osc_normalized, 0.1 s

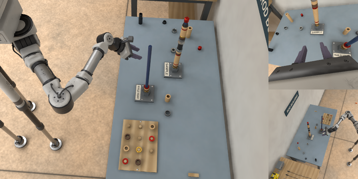R 765 73 178, 71 18 -68, 25 -97 0, 45. Base. Camera 765 -770 1267, -1 49 -87, 100 3 0

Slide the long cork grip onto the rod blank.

[-0.006, 0.121, 0.043, -0.005, 0.000, 0.011, 0.17, 0.000, 0.000, 0.000]
